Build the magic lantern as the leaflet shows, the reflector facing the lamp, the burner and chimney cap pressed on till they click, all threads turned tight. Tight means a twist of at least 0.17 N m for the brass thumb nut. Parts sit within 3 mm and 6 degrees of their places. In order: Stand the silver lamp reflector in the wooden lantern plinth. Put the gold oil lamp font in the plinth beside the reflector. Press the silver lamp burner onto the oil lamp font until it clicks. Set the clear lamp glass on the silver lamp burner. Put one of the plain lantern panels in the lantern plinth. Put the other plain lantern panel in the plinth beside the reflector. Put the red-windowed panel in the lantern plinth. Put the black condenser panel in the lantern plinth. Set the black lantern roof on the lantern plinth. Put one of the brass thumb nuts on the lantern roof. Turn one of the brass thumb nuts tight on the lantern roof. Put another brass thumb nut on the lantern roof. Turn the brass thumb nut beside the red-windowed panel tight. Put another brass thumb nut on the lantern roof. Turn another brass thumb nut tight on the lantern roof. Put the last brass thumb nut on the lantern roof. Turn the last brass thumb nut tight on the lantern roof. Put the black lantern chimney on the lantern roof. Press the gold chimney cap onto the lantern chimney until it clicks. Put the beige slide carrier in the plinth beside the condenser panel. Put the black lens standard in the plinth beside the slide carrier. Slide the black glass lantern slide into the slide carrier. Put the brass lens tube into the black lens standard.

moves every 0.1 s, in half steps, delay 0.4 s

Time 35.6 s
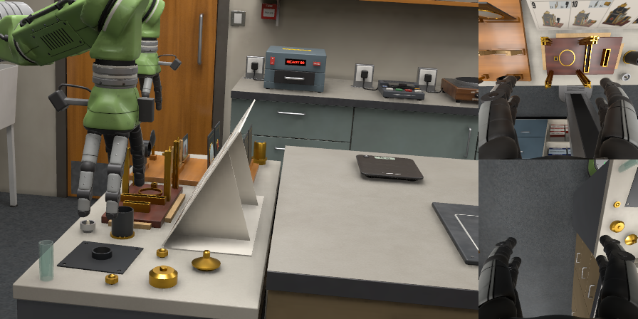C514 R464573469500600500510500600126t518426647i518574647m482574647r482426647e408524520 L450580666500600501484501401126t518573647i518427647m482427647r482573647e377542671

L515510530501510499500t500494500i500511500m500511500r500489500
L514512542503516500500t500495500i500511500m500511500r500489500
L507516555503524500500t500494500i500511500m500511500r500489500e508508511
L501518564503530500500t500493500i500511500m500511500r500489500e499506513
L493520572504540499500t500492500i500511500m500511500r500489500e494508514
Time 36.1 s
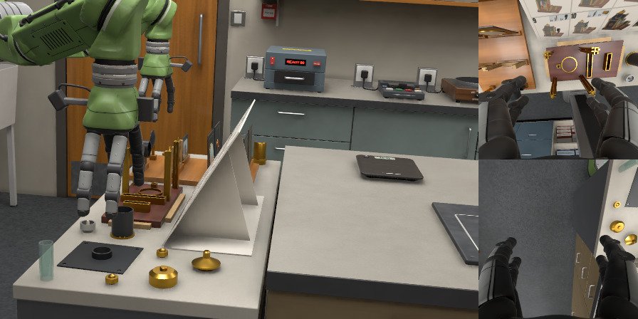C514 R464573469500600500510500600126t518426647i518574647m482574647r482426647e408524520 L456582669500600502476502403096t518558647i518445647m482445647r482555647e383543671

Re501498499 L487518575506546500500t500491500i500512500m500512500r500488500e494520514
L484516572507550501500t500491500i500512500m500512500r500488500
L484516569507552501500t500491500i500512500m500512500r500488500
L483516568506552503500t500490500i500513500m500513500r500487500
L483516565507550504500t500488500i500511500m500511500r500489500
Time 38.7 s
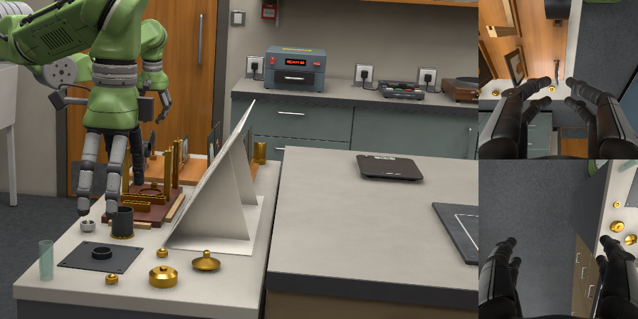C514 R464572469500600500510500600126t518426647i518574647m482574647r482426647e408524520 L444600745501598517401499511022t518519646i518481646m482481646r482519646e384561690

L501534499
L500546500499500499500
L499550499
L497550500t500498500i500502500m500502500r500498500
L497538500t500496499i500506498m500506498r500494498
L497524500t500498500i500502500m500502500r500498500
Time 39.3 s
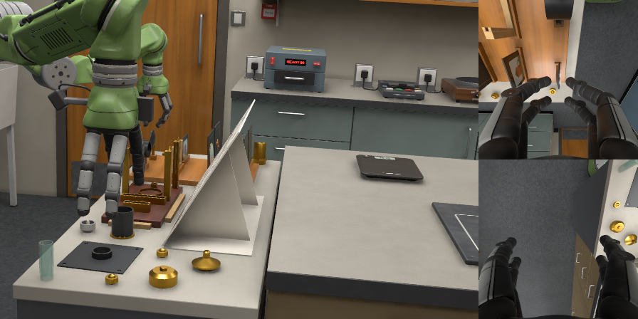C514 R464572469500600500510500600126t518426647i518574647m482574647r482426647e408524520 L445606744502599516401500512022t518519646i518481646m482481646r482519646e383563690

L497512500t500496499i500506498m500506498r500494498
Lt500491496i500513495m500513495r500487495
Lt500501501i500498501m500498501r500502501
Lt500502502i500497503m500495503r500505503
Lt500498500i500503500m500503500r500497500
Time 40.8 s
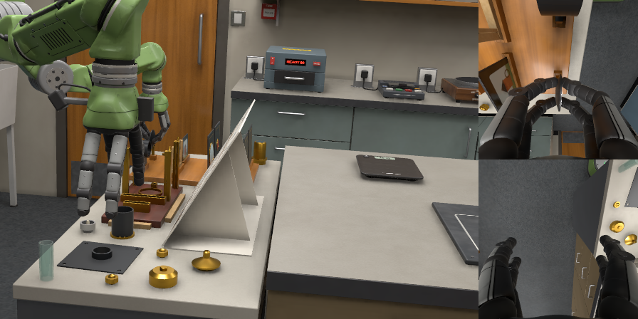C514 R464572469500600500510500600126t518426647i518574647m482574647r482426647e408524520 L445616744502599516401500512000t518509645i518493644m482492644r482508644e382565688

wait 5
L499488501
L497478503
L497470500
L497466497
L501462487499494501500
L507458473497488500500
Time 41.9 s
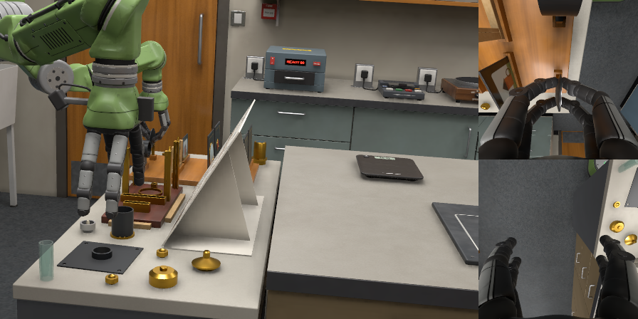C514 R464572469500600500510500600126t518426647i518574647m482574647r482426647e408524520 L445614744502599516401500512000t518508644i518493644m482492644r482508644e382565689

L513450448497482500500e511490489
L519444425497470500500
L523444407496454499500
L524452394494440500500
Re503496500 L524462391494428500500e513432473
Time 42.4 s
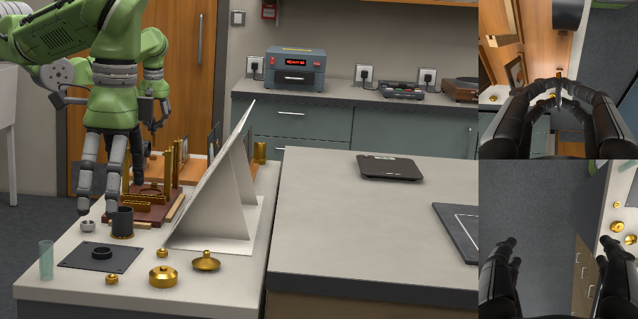C514 R464572469500600500510500600126t518426647i518574647m482574647r482426647e408524520 L446603737501599516400501504000t518508644i518493644m482492644r482508644e383562687

Re501496499 L521472394494420500500e511426475
Re503496500 L517480395496416501500e513428476
L513486394497416503500
L510496388499418504500
L506504384499424504500
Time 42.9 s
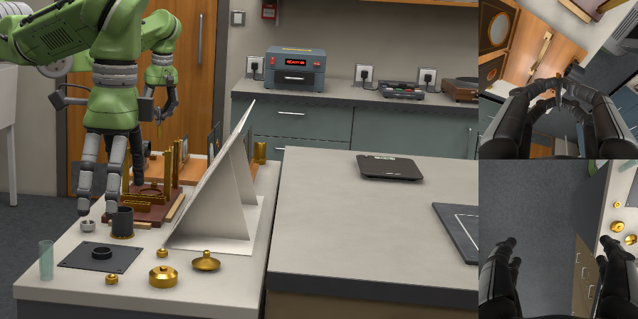C514 R464573469500600500510500600126t518426647i518574647m482574647r482426647e408524520 L453591709494599511415501447000t518508644i518493644m482492644r482508644e386549680

L500520390500438503500
L497536404500454503500
L496550431500468503500
L496556459500478503500
L496548482499486501500
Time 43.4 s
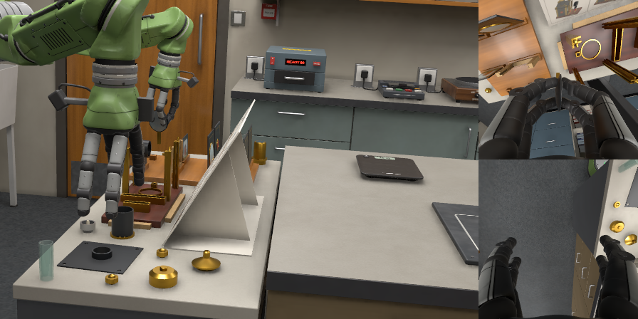C514 R464573469500600500510500600126t518426647i518574647m482574647r482426647e408524520 L456592676485599504474500403000t518508644i518493644m482492644r482508644e388536673

L496532496499492499500
L496516501
hold
hold
L499500501
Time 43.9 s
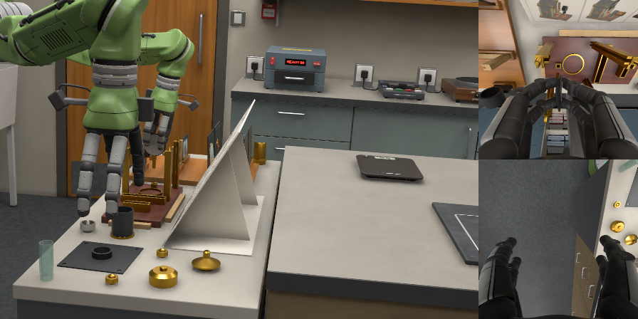C514 R464573469500600500510500600126t518426647i518574647m482574647r482426647e408524520 L455603667482598502490500401000t518508644i518493644m482492644r482508644e389539670

hold
L500506503
L499514504
L497522503499498499500
Re504496501 L499526501499496496500e497522500
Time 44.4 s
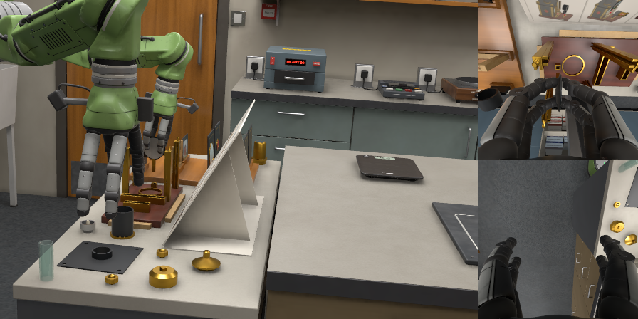C514 R464573469500600500510500600126t518426647i518574647m482574647r482426647e408524520 L455604667483598502490500401000t518508644i518493644m482492644r482508644e389540670

L499524501
L499516501
L499508501
hold
hold
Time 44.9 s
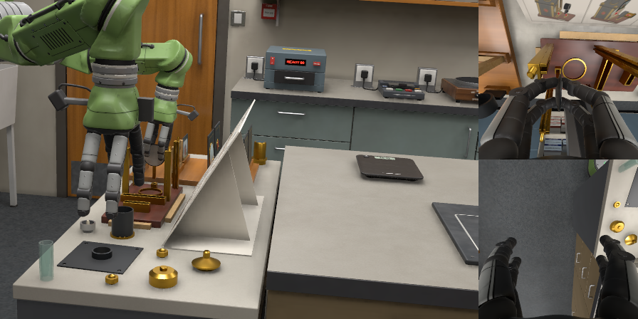C514 R464573469500600500510500600126t518426647i518574647m482574647r482426647e408524520 L455610667484599501492500400000t518508644i518493644m482492644r482508644e388543670

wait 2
L497500503
L497504503
L497508503
L497510503
L499510501
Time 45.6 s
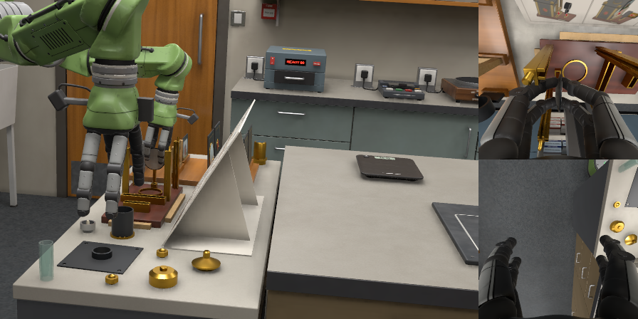C514 R464573469500600500510500600126t518426647i518574647m482574647r482426647e408524520 L455611667484599501491500400000t518508644i518493644m482492644r482508644e388544670

L500510503
L497510503
L497510503
L499508501
L499504501
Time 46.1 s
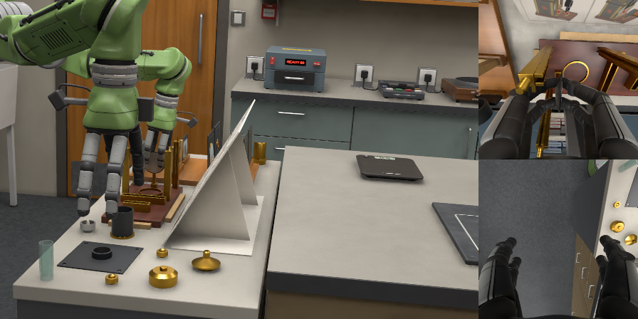C514 R464573469500600500510500600126t518426647i518574647m482574647r482426647e408524520 L456614667484599501491500400000t518508644i518493644m482492644r482508644e388545670

hold
hold
Lt500486493i500520490m500520490r500480489
Lt500500501i500501500m500501500r500499500
L497502503t500501500i500499500m500499500r500501500
Lt500501500i500499500m500499500r500501500
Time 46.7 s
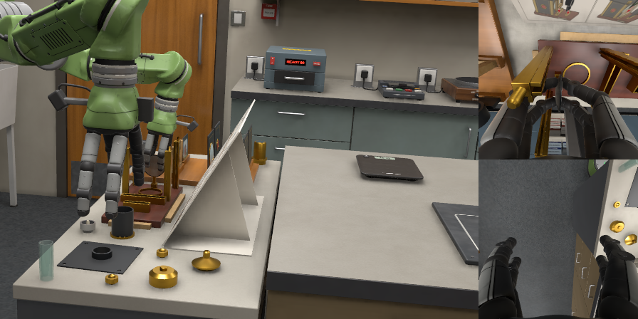C514 R464573469500600500510500600126t518426647i518574647m482574647r482426647e408524520 L456616667484599501491500400000t518509644i518493644m482492644r482508644e388546670

Lt500501499i500499499m500499499r500501499
Lt500502499i500498499m500498499r500502499
Lt500508501i500492501m500492501r500508501
L499498501t500508502i500490502m500491502r500509502
hold
R497498506t500504500i500496500m500496500r500504500 L499496501t500503501i500495501m500495501r500504501
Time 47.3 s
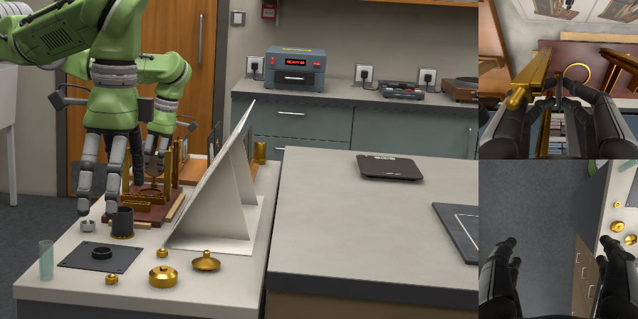C514 R464573469500600500510500600126t518426647i518574647m482574647r482426647e408524520 L455616667484599501491500400006t518512645i518490644m482489644r482511644e388546670

R499502510t500509500i500491500m500491500r500509500 L497488503t500502500
R501508516t500511500i500489500m500489500r500511500 L497474503r500502500
R503516525t500510500i500489500m500489500r500511500 L499456501
R504524538t500507500i500489500m500489500r500511500 L499440504500502500500t500496500i500503500m500503500r500496500
R506532551500496500500t500506500i500489500m500489500r500511500 L497434511497510500500i500504500m500504500
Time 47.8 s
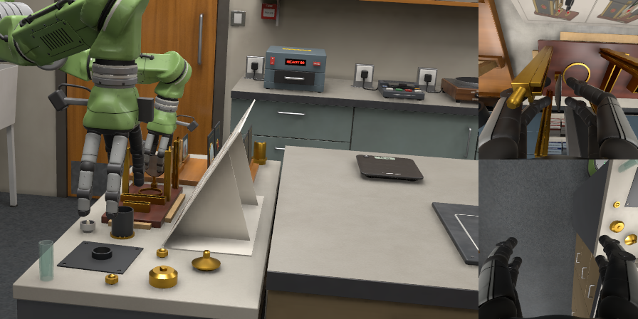C514 R464573470500600500510500600122t518431647i518569647m482569647r482431647e408524521 L455615667484599501491500400024t518520647i518480646m482480646r482520646e388545670

R507540561500492500500t500505500i500489500m500489500r500511500 L499432524496522499500t500496500m500504500
R508548571500486500500t500506500i500489500m500489500r500511500 L500438540494538497500t500496499i500505499m500505499r500495499
R508552579500480500500t500507500i500489500m500489500r500511500 L500446551493554496500t500499500i500500501m500500501r500500501
R510552581500472500500t500508500i500489500m500489500r500511500 L503462559492564494500t500501500m500500501
R508550579500466500500t500509500i500496500m500496500r500504500 L505476562492572491500t500501501i500499501r500501501
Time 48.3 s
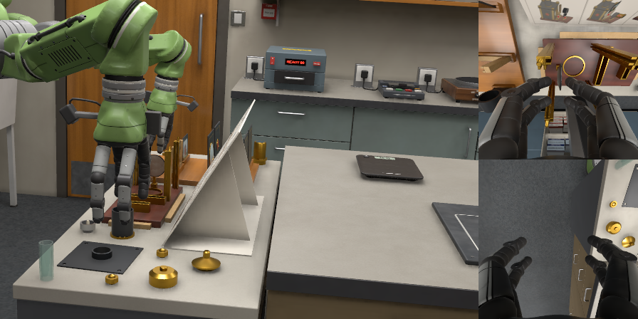C514 R467581480500600500507500600091t518444647i518551647m482551647r482449647e407534528 L455600670486599501483498401018t518517646i518483646m482482646r482517646e387539671

R508550579500460500500t500509500i500495500m500495500r500505500 L511490562494574491500m500501500
R510552578501456499500t500509500 L514502562496574493500r500499499
R510552578501456499500t500500499i500495499m500495499r500505499 L518512564496572493500
R510552578500460500500t500508499i500483497m500483497r500517497e494518523 L520516565497564492500e523552523
R510552578500464500500t500503500i500500499m500500499r500500499e494522540 L520514565499548493500
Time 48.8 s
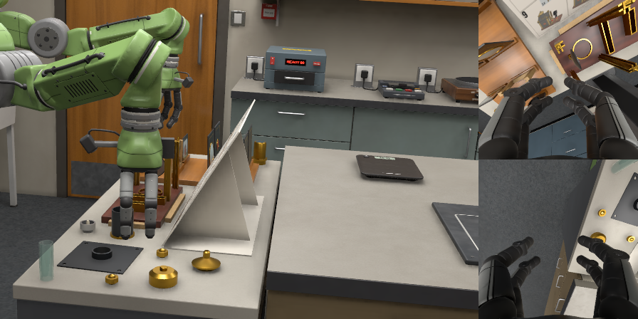C514 R470596502500600500478500598066t518457647i518539647m482539647r482461647e405548541 L457591685493600500429495430017t518516647i518483647m482484647r482516647e386540675

R510552575499470499500i500504501m500504501r500496501 L518510558500534494500
R508548568501476499500i500508501m500508501r500492501 L513506541501520496500
R508540559501484499500 L506502523501510499500
R507534547500490500500 L500500508
R504528535500494500500 L497500500501500499500
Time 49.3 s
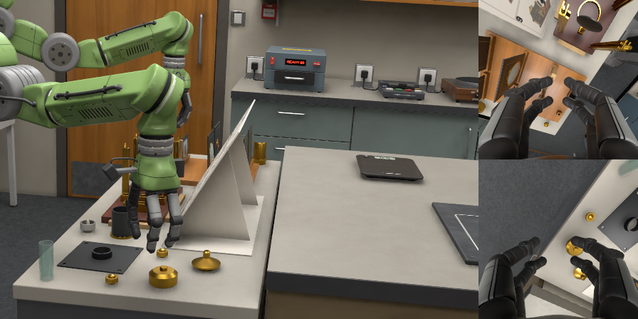C514 R473611523500600500444500583052t518464647i518532646m482532646r482468646e402555552 L463594702499600499403499475016t518516647i518484647m482484647r482515646e392549681

R503516523500496497500
R501510513
R499502504
hold
R497498500
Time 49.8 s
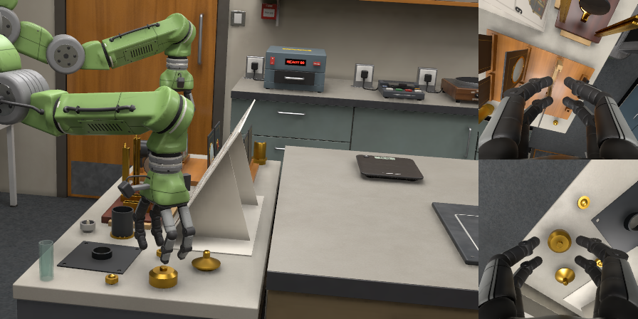C514 R476620535500600500436500577056t518464647i518536646m482536646r482464646e401557558 L464595705500600500402500480016t518516647i518484647m482484647r482515646e393549682

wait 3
R497496500
R496496499
hold
R497498500
hold
hold
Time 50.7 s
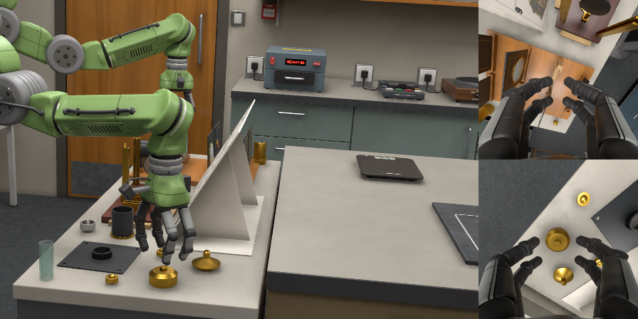C514 R476620535500600500436500577056t518464647i518536646m482536646r482464646e401557558 L464595705500600500402500480016t518516647i518484647m482484647r482515646e393549682

R500506500
R500516500
R500530500
R499544499t500501500i500499500m500499500r500501500
R497544500t500503500i500496500m500496500r500504500
R497530500t500501500i500499500m500499500r500501500
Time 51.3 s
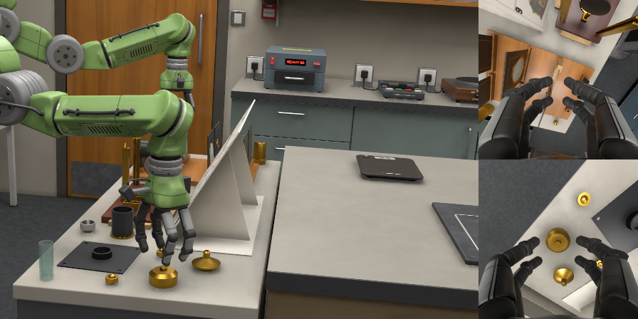C514 R476622535500600500436500577056t518464647i518536646m482536646r482464646e402557558 L464595705500600500402500480016t518516647i518484647m482484647r482515646e393549682

R497514500t500504499i500495499m500495499r500505499
R497504500t500501500i500499500m500499500r500501500
hold
Rt500501501i500500501m500500501r500500501
Rt500507500i500494500m500494500r500506500
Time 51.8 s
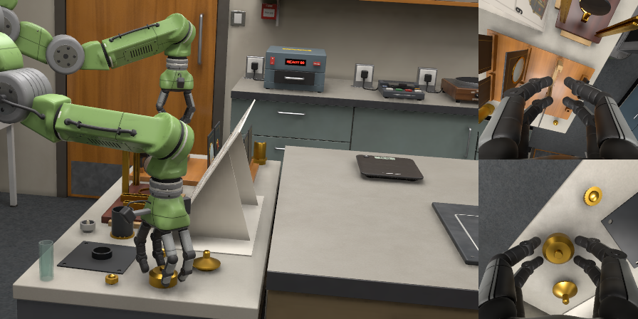C514 R476632535500600500436500577051t518466647i518533646m482533646r482467646e403556557 L465595705500600500402500480016t518516647i518484647m482484647r482515646e393549682

Rt500505500i500495500m500495500r500505500
Rt500506500i500495500m500495500r500505500
Rt500505500i500495500m500495500r500505500
Rt500503499i500497499m500497499r500503499
Rt500515495i500479493m500479493r500521493
Rt500525489i500464484m500464484r500535484
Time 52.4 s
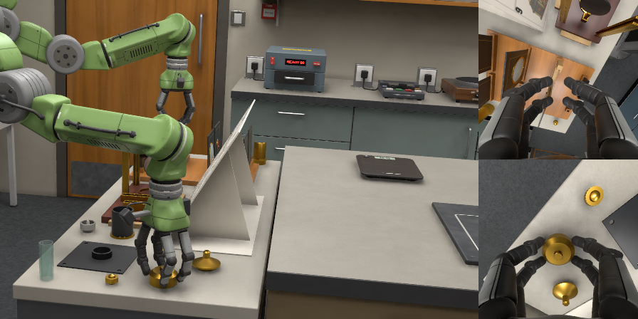C514 R476632535500600500436500577038t518473647i518528647m482528647r482473647e403556557 L464595705500600500402500480016t518516647i518484647m482484647r482515646e393549682

Rt500528488i500461482m500461482r500538482
Rt500526489i500463483m500463483r500536483
Rr500536485
Rt499524490i500464484m500464484r500535485
Ri500465484
Ri500465485m500465485
R499490501r500534486
R499478501
R497462514
R496446533
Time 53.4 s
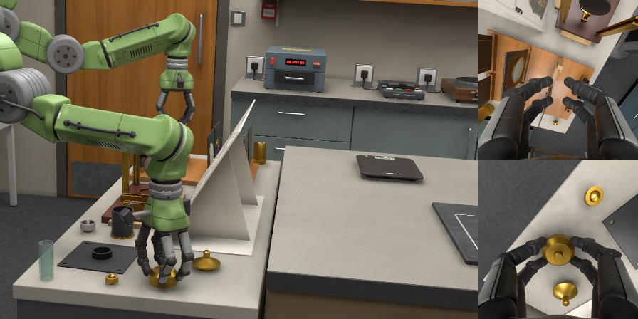C514 R476632535500600500436500577034t519476646i518526646m482526646r482474646e403556557 L464595705500600500402500480016t518516647i518484647m482484647r482515646e393549682

R494436559501496501500
R491432585501492501500
R486434602500490500500
R480440610500488503500 L499498501
R477448616500484503500
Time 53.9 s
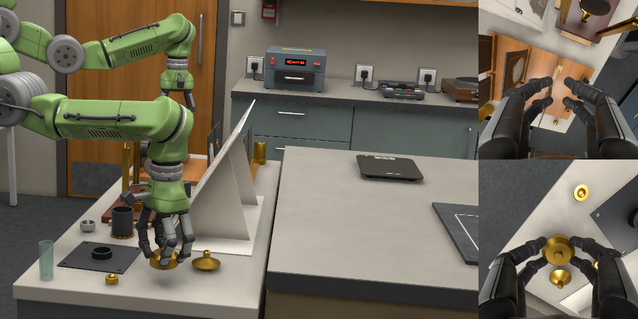C514 R476621542501600500435500576034t519476646i518526646m482526646r482474646e400559561 L464595705500600500402500480016t518516647i518484647m482484647r482515646e393549682

R476452617501480501500 L497498500
R471458616501476501500
R467462617501474501500
R466464619501470501500
R467466620501466501500
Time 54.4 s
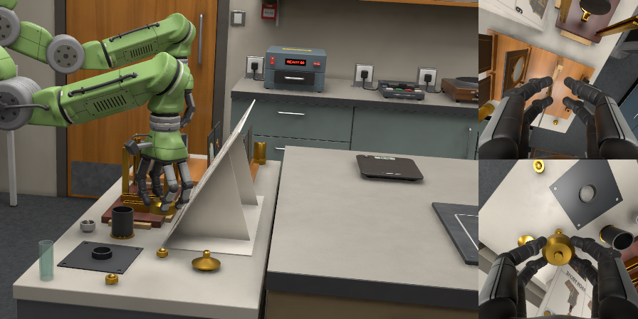C514 R470604575501600499424501565034t519476646i518526646m482526646r482474646e395563573 L464595706500600500402500480016t518516647i518484647m482484647r482515646e393549682

R467470620501466501500
R466472622501468501500
R467472620501468501500
R470474620501470501500
R474478622501476501500
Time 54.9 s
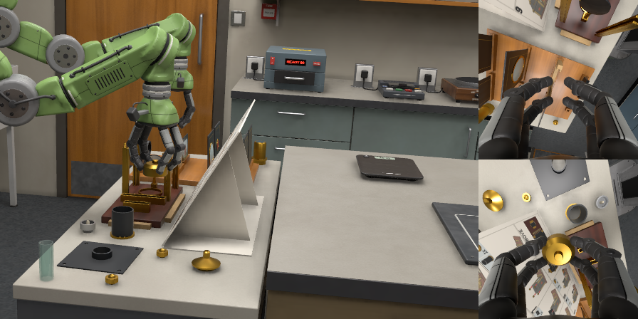C514 R462596605501600499410501543034t519476646i518526646m482526646r482474646e392562585 L464595706500600500402500480016t518516647i518484647m482484647r482515646e393549682

R477484622503480500500
R484498612503484500500
R491514599503488500500
R496538572501490499500
R498560547501492499500
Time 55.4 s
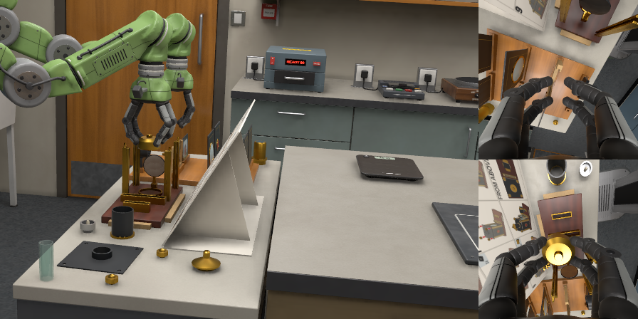C514 R455591639500600499402500519034t519476646i518526646m482526646r482474646e394555601 L464595706500600500402500480016t518516647i518484647m482484647r482515646e393549682

R499574524
R499580507504498499500t499523491i501466485m501465485r501533486
R499578499
R499574496
R499558496
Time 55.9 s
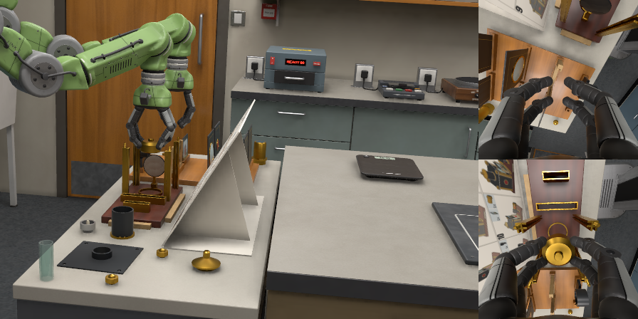C514 R454603657499600498401499510034t519476646i518526646m482526646r482474646e395553610 L465595706500600500402500480016t518516647i518484647m482484647r482515646e393549682

R499538496
R499520496
hold
hold
hold
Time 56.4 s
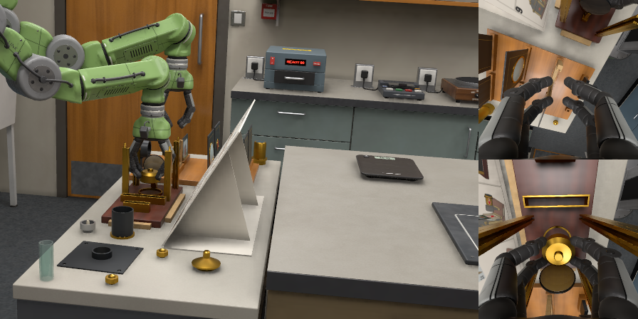C514 R454621657499600500400499509034t519476646i518526646m482526646r482474646e394554609 L465595706500600500402500480016t518516647i518484647m482484647r482515646e393549682

hold
hold
hold
R500498497
hold
hold
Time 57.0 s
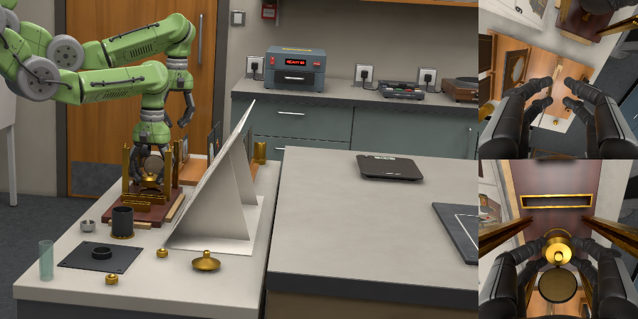C514 R454622657500600500400500510034t519476646i518526646m482526646r482474646e394555609 L464595706500600500402500480016t518516647i518484647m482484647r482515646e393549682

R499504499
R499510499
R500512497
R499512496
hold
hold
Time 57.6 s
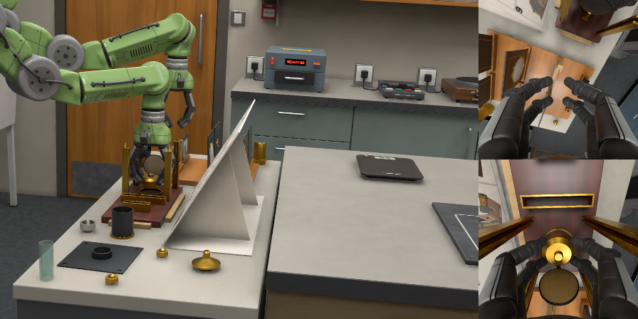C514 R455623657500600500400500510034t519476646i518526646m482526646r482474646e394554609 L464595706500600500402500480016t518516647i518484647m482484647r482515646e393549682

hold
R496498499
hold
R497500500
R499502499
R497504497
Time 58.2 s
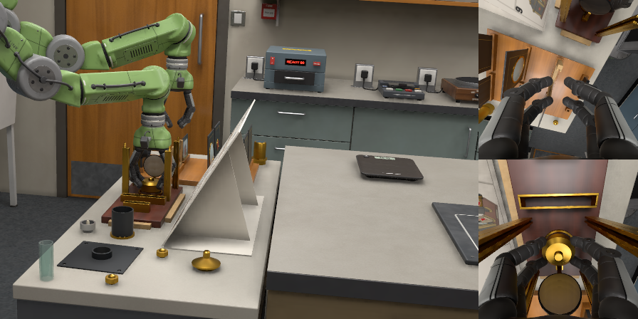C514 R455625657500600500400500510034t519476646i518526646m482526646r482474646e394554609 L464595706500600500402500480016t518516647i518484647m482484647r482515646e393549682

R497506497
R497506497
R499504499
R499502499
hold
